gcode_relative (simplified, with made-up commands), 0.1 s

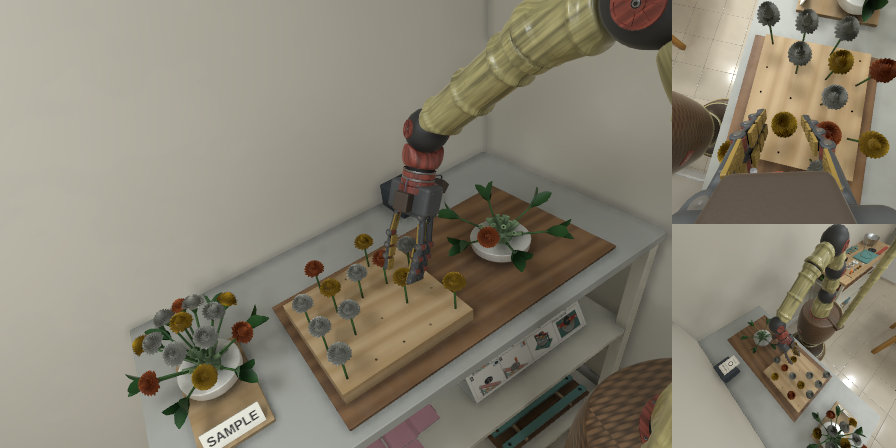R 468 302 152, -22 36 -91, 85 53 0, 56. Base. Camera -161 455 761, 81 -5 -59, -21 -96 -20

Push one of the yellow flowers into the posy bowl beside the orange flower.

G91 G1 X0.5 Y0.3 Z-5.5
